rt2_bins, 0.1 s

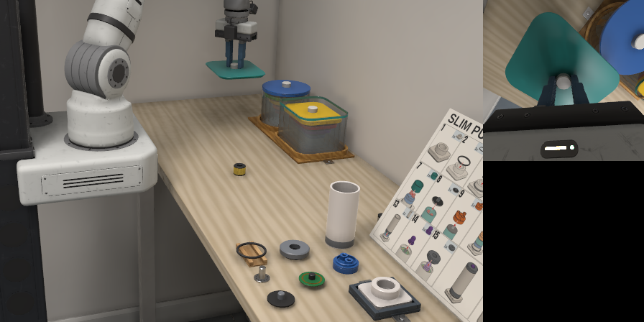R 498 336 176, 0 0 -100, 69 -72 0, 25. Base. Camera -158 -1463 671, 33 86 -38, 94 -34 4

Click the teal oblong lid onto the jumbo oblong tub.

0 132 110 129 128 128 128 255 128 128 128
